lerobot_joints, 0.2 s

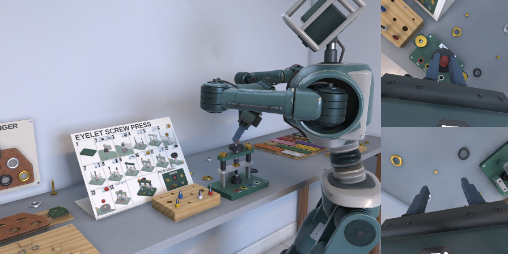R joints 106 80 -103 124 -86 91 21, 351 -341 195, -1 -1 -100, -39 92 0, 67. L joints 93 -2 -92 116 -115 98 -69, 340 -84 203, 49 -4 -87, -8 -100 0, 21. Torso joints 429. Base. Camera 134 1192 540, 28 -93 -22, -96 -29 -3
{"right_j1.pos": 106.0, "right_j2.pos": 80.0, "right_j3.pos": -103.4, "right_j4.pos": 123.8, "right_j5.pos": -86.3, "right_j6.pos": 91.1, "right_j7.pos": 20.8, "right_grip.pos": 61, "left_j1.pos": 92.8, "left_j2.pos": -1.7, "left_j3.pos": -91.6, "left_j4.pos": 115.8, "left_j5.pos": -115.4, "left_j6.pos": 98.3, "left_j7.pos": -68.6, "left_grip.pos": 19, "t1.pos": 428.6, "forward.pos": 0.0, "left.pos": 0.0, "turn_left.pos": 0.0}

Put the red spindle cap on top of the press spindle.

{"right_j1.pos": 105.9, "right_j2.pos": 80.1, "right_j3.pos": -103.4, "right_j4.pos": 123.8, "right_j5.pos": -86.3, "right_j6.pos": 91.1, "right_j7.pos": 20.8, "right_grip.pos": 61, "left_j1.pos": 92.6, "left_j2.pos": -2.0, "left_j3.pos": -92.9, "left_j4.pos": 116.4, "left_j5.pos": -117.2, "left_j6.pos": 98.0, "left_j7.pos": -67.5, "left_grip.pos": 0, "t1.pos": 428.6, "forward.pos": -0.1, "left.pos": 0.0, "turn_left.pos": 0.0}
